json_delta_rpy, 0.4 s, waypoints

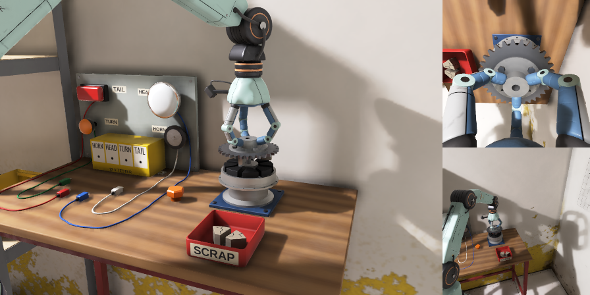R 541 -142 138, -1 -1 -100, 99 -16 0, 34, tips 0 -25 133, 21 13 133, -22 14 133. Camera -100 -648 365, 71 65 -28, 67 -74 -1

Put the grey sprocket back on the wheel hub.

{"arm": {"position": {"x": -0.3, "y": 0.3, "z": -8.0}, "rotation": {"roll": 0.0, "pitch": 0.0, "yaw": 0.5}, "grip": 0.14, "thumb": {"thumb_x": 0.0, "thumb_y": 21.0, "thumb_z": -16.0}, "index": {"index_x": -23.0, "index_y": -17.0, "index_z": -21.0}, "middle": {"middle_x": 24.0, "middle_y": -15.0, "middle_z": -18.0}}}
